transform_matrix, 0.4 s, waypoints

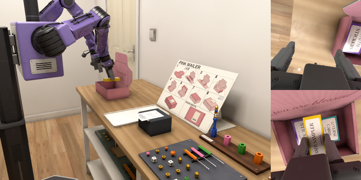R 506 116 125, 29 -3 -96, -11 -99 0, 39. L 501 320 142, 17 -1 -99, -8 -100 0, 94. Base. Camera -116 -1159 474, 51 80 -30, 84 -54 0
right matrix: 0.952 -0.105 0.286 0.506 -0.101 -0.994 -0.031 0.116 0.288 0.000 -0.958 0.125; gripper: 0.039
left matrix: 0.982 -0.079 0.171 0.501 -0.077 -0.997 -0.014 0.320 0.172 0.000 -0.985 0.142; gripper: 0.094
base: 0.000 0.000 0.000

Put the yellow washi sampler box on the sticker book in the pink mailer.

right matrix: 0.938 -0.078 0.338 0.510 -0.072 -0.997 -0.031 0.159 0.339 0.004 -0.941 0.115; gripper: 0.036
left matrix: 0.982 -0.079 0.171 0.501 -0.077 -0.997 -0.014 0.320 0.171 0.000 -0.985 0.142
